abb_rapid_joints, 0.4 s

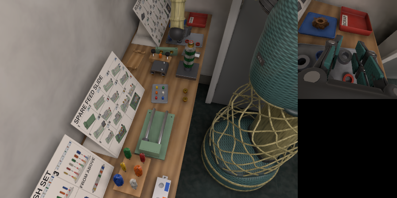R joints 124 44 -1 127 -99 -82 8, 365 -574 68, -44 -73 -52, -86 51 0, 32. Torso joints 707. Base. Camera 694 617 1021, -2 -58 -82, -99 11 -5
MoveAbsJ [123.9,44.4,-0.6,127.4,-99.0,-82.4,8.5], vmax, fine, tool0;
g_MoveTo 31.8;
Set_torso [706.6];
Set_base [0.0,0.0,0.0];

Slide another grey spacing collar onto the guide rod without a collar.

MoveAbsJ [134.9,46.4,6.4,129.5,-91.1,-79.4,-0.1], vmax, fine, tool0;
g_MoveTo 0.0;
